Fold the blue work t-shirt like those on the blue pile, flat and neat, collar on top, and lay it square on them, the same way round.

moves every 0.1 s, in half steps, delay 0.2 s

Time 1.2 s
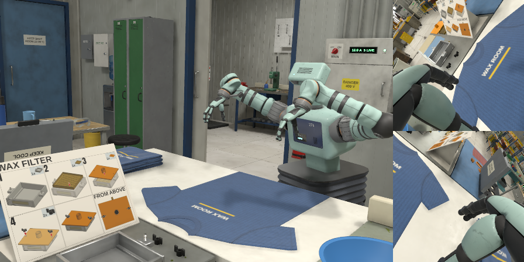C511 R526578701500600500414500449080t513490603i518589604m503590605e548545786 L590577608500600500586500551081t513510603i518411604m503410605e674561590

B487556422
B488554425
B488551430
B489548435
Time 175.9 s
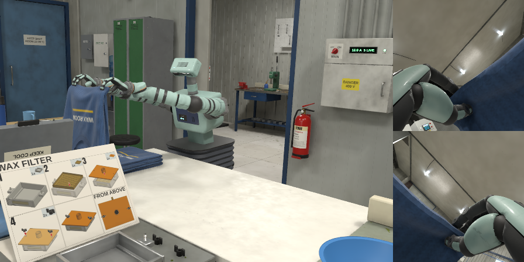C511 R352546726441546433469411466004t513532604i519548605m503549605e390560837 L395547687441546433530589534004t514468604i517451606m504452605e500564739

R517532521507500494500 L519534522505500494500
R519534522507500494500 L520532524505500494500
R520532524505500494500 L520530523507500494500
R521530525505500494500 L520530523507500494500
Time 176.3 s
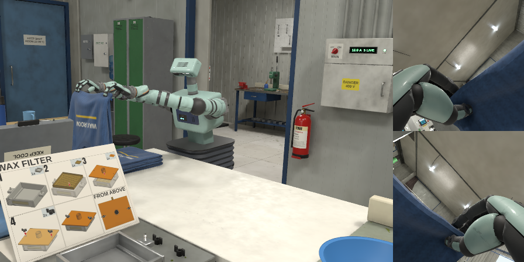C511 R355554730443552436466414461004t513532604i519548605m503549605e387563841 L398554691443551436534586539004t514468604i517451606m504452605e504567737

R521528525507500494500 L522530523506500496500e517510492
R523530526507498494500 L523530526506500496500
R523528526506500496500 L523528526505500494500
R523528526507500494500e491506514 L523528526505500494500
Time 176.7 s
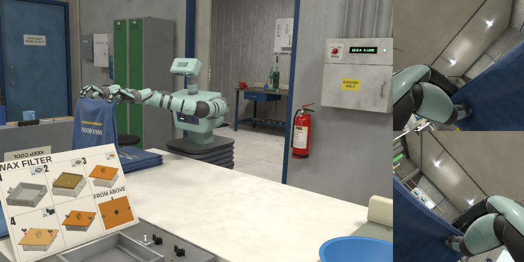C511 R359562735446557438462418457004t513532604i519548605m503549605e383566846 L403562696445557438537583543004t514468604i517451606m504452605e510570734

R523528526505500494500e492504518 L522528528507500494500
R523528526504500495500 L523526526507500494500
R524526529507500494500 L523526526507500494500
R524528529507500494500 L522528528504500495500
